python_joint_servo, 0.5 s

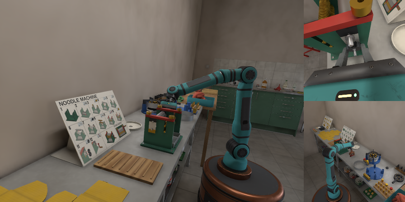R joints -21 0 113 54 57 87, 606 371 106, 4 74 -67, 100 -6 0, 39. Base. Camera 374 1462 455, 28 -94 -21, -95 -31 8
arm.servo_j([-0.367, 0.007, 1.972, 0.945, 0.990, 1.523])
arm.gripper.move(0.039)
base.move(0.000, 0.000, 0.000)

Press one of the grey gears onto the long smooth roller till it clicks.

arm.servo_j([-0.358, 0.003, 1.975, 0.947, 0.998, 1.517])
arm.gripper.move(0.029)
